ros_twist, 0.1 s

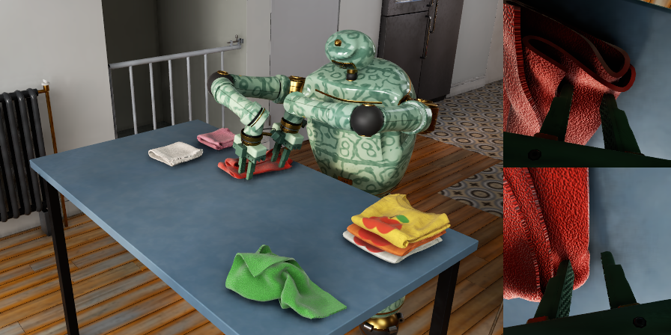R 551 -162 823, -5 -21 -98, 21 95 -22, 30. L 413 -131 826, 13 -25 -96, 21 95 -21, 30. Base. Camera 1841 857 1553, -73 -56 -40, -61 79 0

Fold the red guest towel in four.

right_twist: {linear: {x: 0.000, y: 0.000, z: 0.000}, angular: {x: 0.00, y: 0.00, z: 0.00}}
right_gripper: {position: 0.030}
left_twist: {linear: {x: 0.000, y: 0.000, z: 0.000}, angular: {x: 0.00, y: 0.00, z: 0.00}}
left_gripper: {position: 0.030}
cmd_vel: {linear: {x: 0.000, y: 0.000}, angular: {z: 0.00}}
